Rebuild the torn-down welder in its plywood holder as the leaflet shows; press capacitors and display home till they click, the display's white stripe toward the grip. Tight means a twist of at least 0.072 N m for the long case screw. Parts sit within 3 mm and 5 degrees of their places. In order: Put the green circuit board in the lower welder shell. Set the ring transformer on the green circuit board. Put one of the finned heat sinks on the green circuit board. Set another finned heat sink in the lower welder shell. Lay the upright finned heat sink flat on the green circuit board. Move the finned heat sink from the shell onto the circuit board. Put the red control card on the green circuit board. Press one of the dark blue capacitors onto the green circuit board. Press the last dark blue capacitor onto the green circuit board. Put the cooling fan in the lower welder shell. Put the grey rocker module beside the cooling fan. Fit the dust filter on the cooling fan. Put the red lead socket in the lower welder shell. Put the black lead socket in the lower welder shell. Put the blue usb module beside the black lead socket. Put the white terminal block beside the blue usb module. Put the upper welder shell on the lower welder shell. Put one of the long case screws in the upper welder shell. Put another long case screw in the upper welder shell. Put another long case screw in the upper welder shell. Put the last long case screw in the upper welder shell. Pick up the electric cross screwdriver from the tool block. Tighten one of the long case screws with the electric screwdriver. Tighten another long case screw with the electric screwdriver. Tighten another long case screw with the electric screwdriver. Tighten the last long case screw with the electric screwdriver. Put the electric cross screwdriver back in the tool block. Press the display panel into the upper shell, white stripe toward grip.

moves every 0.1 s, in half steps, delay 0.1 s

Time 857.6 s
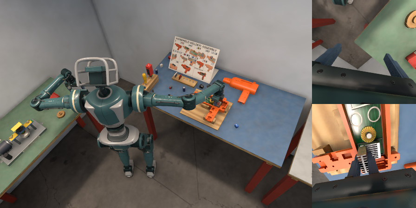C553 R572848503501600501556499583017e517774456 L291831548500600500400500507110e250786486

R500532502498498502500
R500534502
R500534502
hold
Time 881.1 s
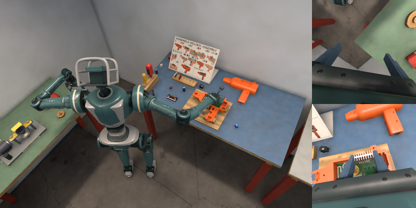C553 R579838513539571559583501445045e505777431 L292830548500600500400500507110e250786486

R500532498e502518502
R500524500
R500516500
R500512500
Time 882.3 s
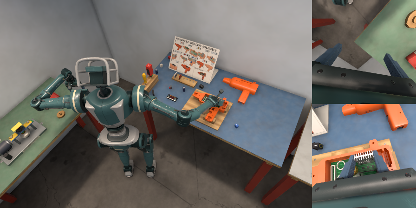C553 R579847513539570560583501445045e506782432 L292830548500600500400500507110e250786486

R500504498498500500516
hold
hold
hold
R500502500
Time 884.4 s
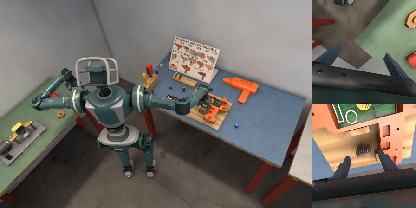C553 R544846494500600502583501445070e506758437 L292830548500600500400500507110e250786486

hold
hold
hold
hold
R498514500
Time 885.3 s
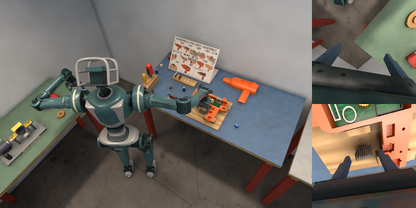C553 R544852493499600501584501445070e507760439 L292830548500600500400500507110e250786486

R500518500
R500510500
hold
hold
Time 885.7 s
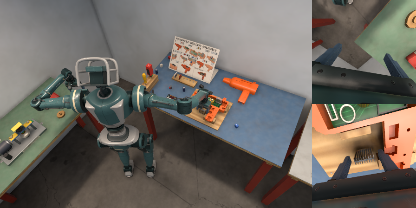C553 R544855494499600501583501445070e508761440 L292830548500600500400500507110e250786486

R500500500500500500460
R500500500500500500460
R500500500500500500460
R500500500500500500460
R500500500500500500460
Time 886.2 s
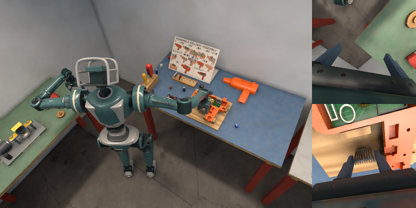C553 R544855494499600501583501445052e508761440 L292830548500600500400500507110e250786486

R500500500500500500490
R500500500500500500490
R500500500500500500490
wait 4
R500490500
R500474500
R500450500
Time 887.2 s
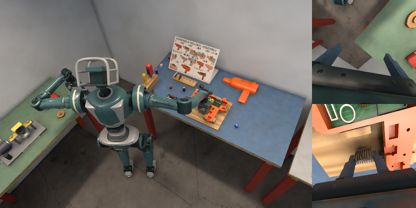C553 R544854494499600501583501445045e508761440 L292830548500600500400500507110e250786486

R504432502
R522430507
R543440515
R568462524
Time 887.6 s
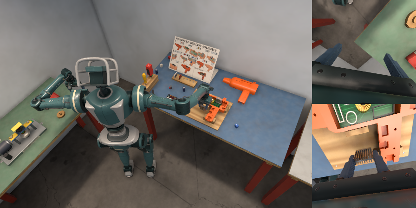C553 R546841494500600501583501445045e506758438 L292831548500600500400500507110e250786486

R584484529e535534550
R588500530e538544558
R582512529
R561530520
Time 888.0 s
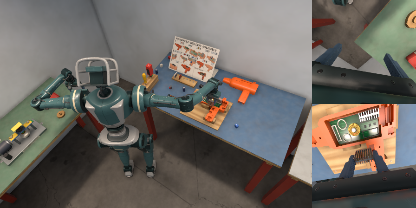C553 R563836500499600501584502445045e512764447 L292830548500600500400500507110e250786486

R537544512
R518542505
R506530500
R500516498
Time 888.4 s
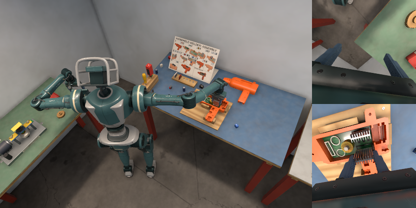C553 R572844503499600501584501445045e516770456 L292830548500600500400500507110e250786486

hold
hold
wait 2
R502502500
R502506500
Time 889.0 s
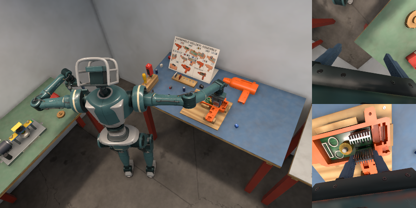C553 R572846503499600501584501445045e516770456 L292830548500600500400500507110e250786486

R500510500
R500510500
R500510500
R500510500
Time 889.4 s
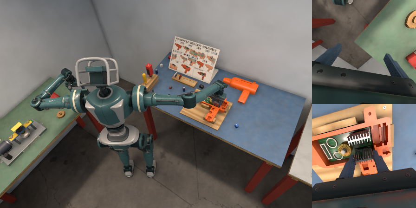C553 R572848503500600501584501445045e517771457 L292830548500600500400500507110e250786486

R500508500
R500506500
hold
hold
R500504500500502500515
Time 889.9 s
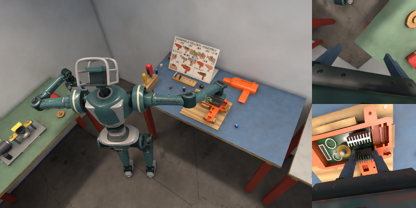C553 R572849503500600501584501445045e517771457 L292831548500600500400500507110e250786486

hold
hold
hold
R500492500
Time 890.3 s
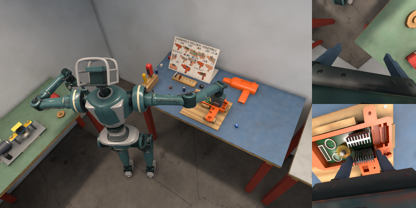C553 R572850503500600501583501444060e517771457 L292830548500600500400500507110e250786486

R500480500
R496464506500498500500
R489452517500494500500
R474454534500484500508
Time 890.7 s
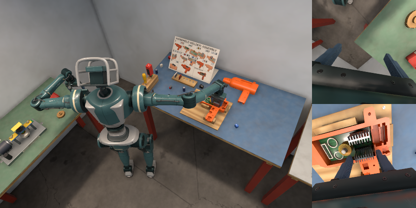C553 R572846503500600501583501445060e516770457 L292830548500600500400500507110e250786486

R457470555500474500500
R448484570500466502500
R443494578500462502500
R443500578500464500500
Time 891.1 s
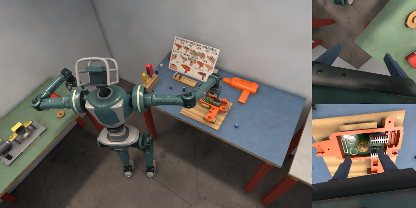C553 R564838514499600501592501461068e516769457 L292830548500600500400500507110e250786486

R441502578500464500500
R443500576500464500500
R443500578500462500500
R441502580500462500500
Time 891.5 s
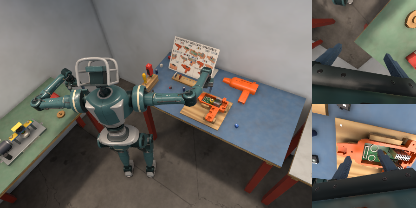C553 R553838528500600501599501483068e518773463 L292830548500600500400500507110e250786486

R441502578500464500500
R441500578500464502500
R441500578500464502500
R443502578500464500500
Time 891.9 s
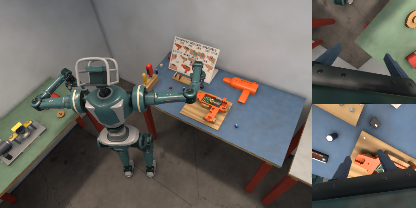C553 R540838545500600500599500512068e520780475 L292830548500600500400500507110e250786486

R443502578500462500500
R443500578500462500500e489526571
R441500578500462500500
R441500576500464500500
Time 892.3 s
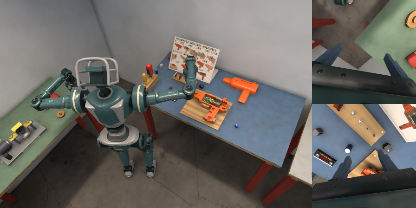C553 R526838564499600500591501542068e518788489 L292831548500600500400500507110e250786486

R441502576500464500500
R443504576502464500500
R443510574500464500500
R452522563500466500500
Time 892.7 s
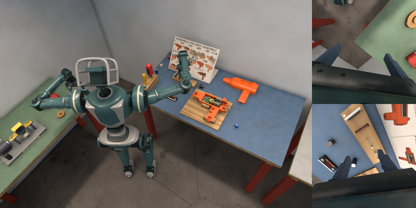C553 R514838580499600500576501565068e513792506 L292830548500600500400500507110e250786486

R467536544502470500500
R483542523502478500500
R495536508500484500500
R500524502500490500500
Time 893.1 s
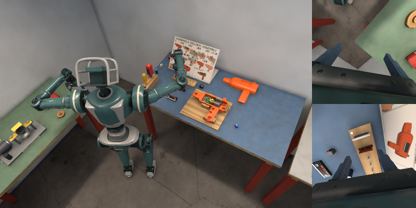C553 R506845590499600500560500580068e507795515 L292830548500600500400500507110e250786486

R500512500
hold
hold
hold
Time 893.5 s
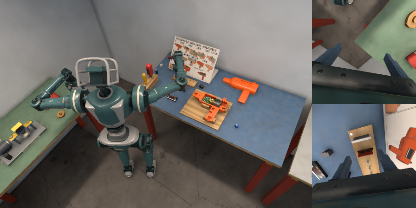C553 R506848591499600500556500583068e507796516 L292830548500600500400500507110e250786486

hold
R506508498
R510516497500498500500
R510516497
R506514500
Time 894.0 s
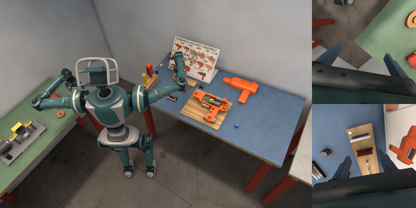C553 R507850590499600500556500583068e507797515 L292830548500600500400500507110e250786486

R504518498
R502524498
R500524500
R500520502
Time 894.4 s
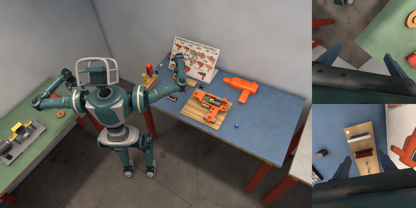C553 R508854590499600500556500583068e507798515 L292830548500600500400500507110e250786486

R500512500
hold
hold
R500498500500500500460
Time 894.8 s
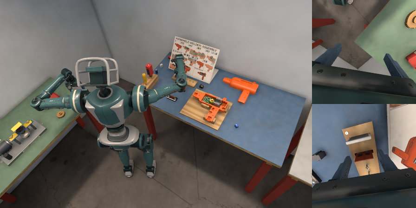C553 R508856590499600500556500583068e506799515 L292830548500600500400500507110e250786486

R500498500500500500460
R500500500500500500460
R500500500500500500460
R500500500500500500460
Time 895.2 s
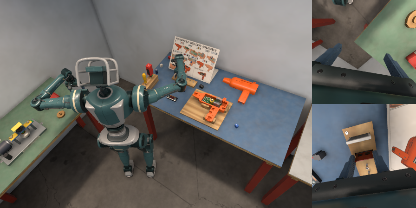C553 R508856590499600500556500583044e506799515 L292830548500600500400500507110e250786486

R500500500500500500490
R500500500500500500490
R500500500500500500490
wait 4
R500488500
R500472500
R502450498
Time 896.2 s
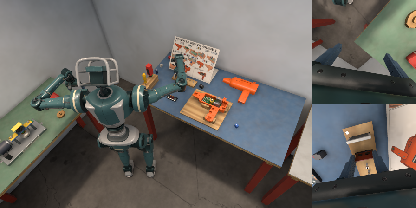C553 R508854590499600500556500583043e506799515 L292830548500600500400500507110e250786486

R507436489
R524436464
R540452439
R551470423
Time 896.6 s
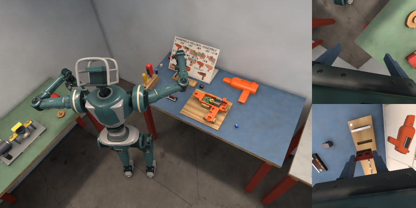C553 R510843587500600500555500583043e509794512 L292831548500600500400500507110e250786486

R557482416
R558488414
R556490412
R556492412
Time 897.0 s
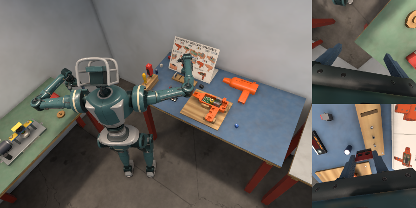C553 R522839569499600500555500583043e517789494 L292830548500600500400500507110e250786486

R557492414
R558492414
R559492414
R556490412500500500500
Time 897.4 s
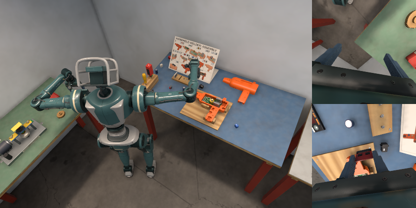C553 R534837550499600500556500583043e520782477 L292830548500600500400500507110e250786486

R556490412
R557496414
R555506418
R540522439
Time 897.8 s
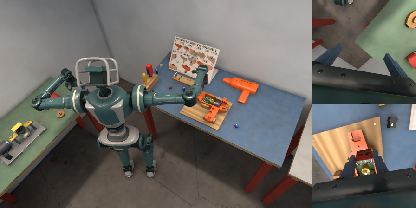C553 R548836529499600501556500583043e518773463 L292830548500600500400500507110e250786486

R526536462
R513540481
R504532494
R500518500
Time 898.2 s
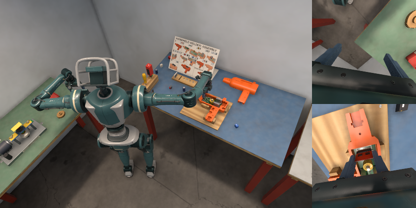C553 R553843522499600500556500583043e517770459 L292830548500600500400500507110e250786486

hold
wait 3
R500502500
R500506500
R500510500
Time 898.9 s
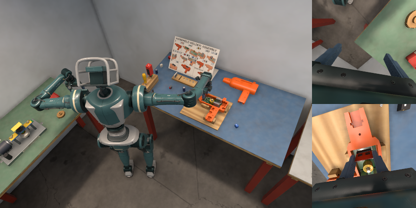C553 R553845522499600500556500583043e517770459 L292830548500600500400500507110e250786486

R500510500
R500510500
R500512500
R500514500
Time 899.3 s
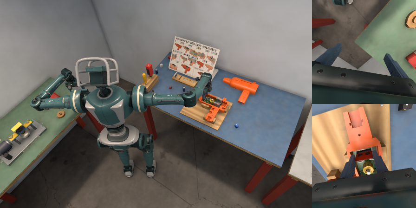C553 R553846522499600500556500583043e517771460 L292830548500600500400500507110e250786486

R500514500
R500510500
hold
hold
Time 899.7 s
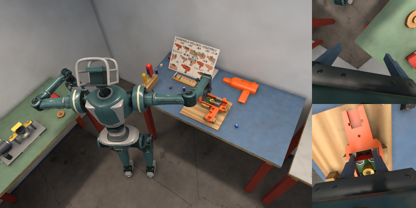C553 R553849522499600500556500583043e517771460 L292830548500600500400500507110e250786486

R500502500500500500515
hold
hold
hold
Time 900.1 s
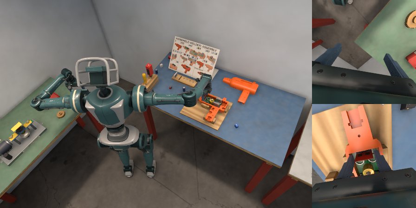C553 R553849522499600500556500583056e517771460 L292830548500600500400500507110e250786486

R500492500
R500478500e500502494
R487472511500498500489e500504494
R466474530500492500500
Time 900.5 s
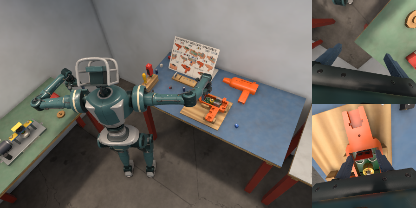C553 R553847522499600500556500583058e517771460 L292830548500600500400500507110e250786486

R445484550500482500500
R432494563500472500500
R424500569500466500500
R419504573500462500500
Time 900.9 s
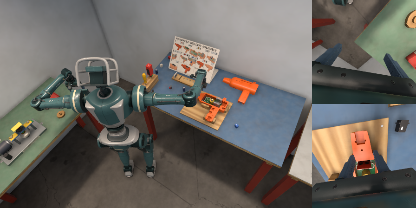C553 R544844530499600500548500588047e518773462 L292831548500600500400500507110e250786486

R419506573500462500500
R419506571500460502500
R424508567500462502500
R434514560500468500500
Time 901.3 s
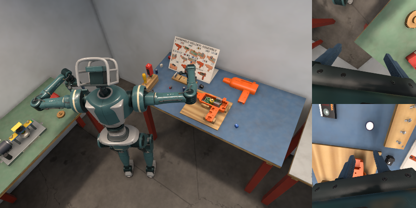C553 R525844547499600500518500598047e520780473 L292830548500600500400500507110e250786486

R451520543500474500500
R475526522500482500500
R494524506502490500500
hold
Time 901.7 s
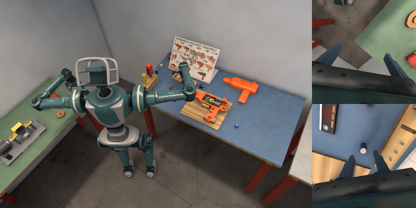C553 R514848556500600500498500600047e519785482 L292831548500600500400500507110e250786486

hold
hold
hold
hold
R496514496
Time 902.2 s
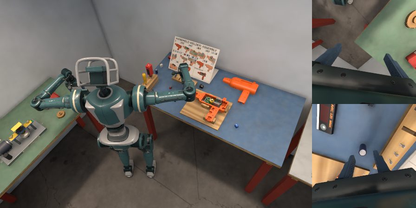C553 R514850556499600500496500600047e519786482 L292830548500600500400500507110e250786486

R496526494
R498528496
R498526500
R498522500
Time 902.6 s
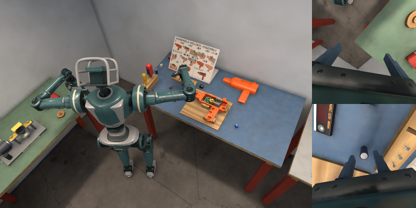C553 R514855556499600500496500600047e519786482 L292830548500600500400500507110e250786486

R500518500
R502510500
hold
hold
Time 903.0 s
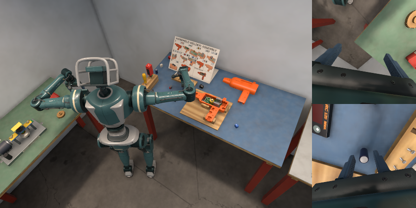C553 R514858556499600500496500600047e519787482 L292830548500600500400500507110e250786486

R500500500498500500460
R500500500498500500460
R500500500500500500460
R500500500502500500464
hold
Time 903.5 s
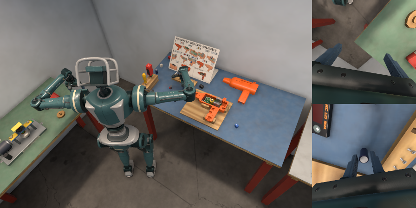C553 R514858556499600500496500600027e519787483 L292830548500600500400500507110e250786486

hold
hold
hold
R500486500
R500468500
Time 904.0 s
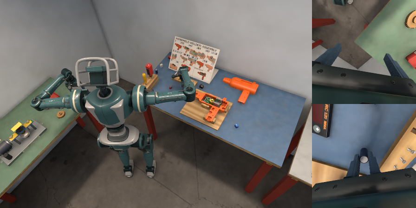C553 R514858556499600500496500600022e519787482 L292830548500600500400500507110e250786486

R504440498500508500500
R512422493498516500500
R536424476498522502500
R561440458500524502500
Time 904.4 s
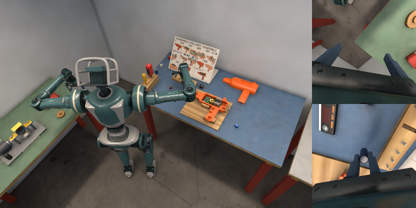C553 R514849555500600500500500600022e519784480 L292830548500600500400500507110e250786486

R579456445500524500500
R584468440500524498500
R586478440500524500500
R590480438500524500500e495480460
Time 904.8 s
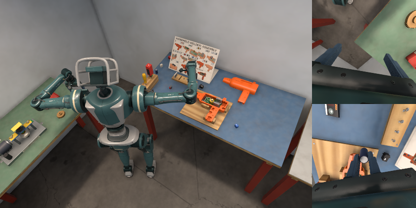C553 R530836544499600500520500598022e519777470 L292830548500600500400500507110e250786486

R590480438500524500500e496490468
R588482438500526498500
R584496440498524498500
R577514445498522498500
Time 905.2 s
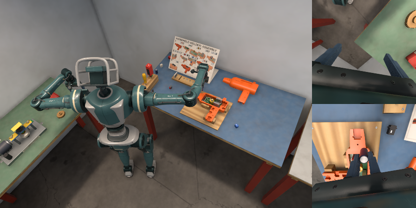C553 R549832531499600501538500593022e518774463 L292830548500600500400500507110e250786486

R550542465500520500500
R525562482500518500500
R508558495500514498500
R500540500500508498500
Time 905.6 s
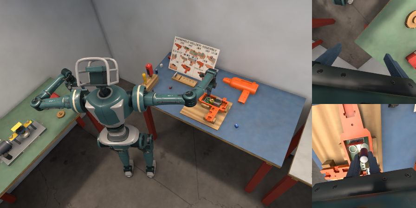C553 R561840523499600500552500586022e518774463 L292830548500600500400500507110e250786486

R500520500
R500506500
hold
hold
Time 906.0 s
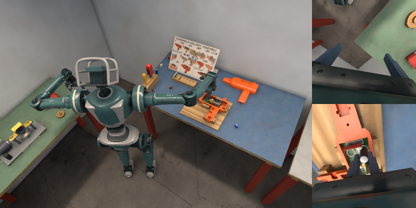C553 R561845523499600500555500584022e518774464 L292830548500600500400500507110e250786486

hold
R500504500
R500508500
R498510500
R500510500
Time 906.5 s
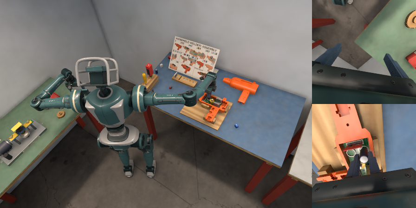C553 R561846523499600500555500584022e518774464 L292830548500600500400500507110e250786486

R500510500
R500510500
R500510500
R500512500
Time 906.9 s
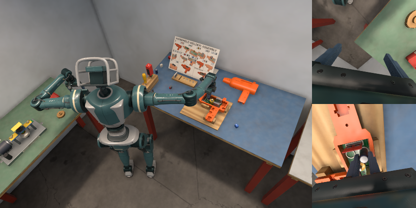C553 R561848523499600500555500584022e519775464 L292830548500600500400500507110e250786486

hold
R500506500
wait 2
R500510500
R500516500
R500520500
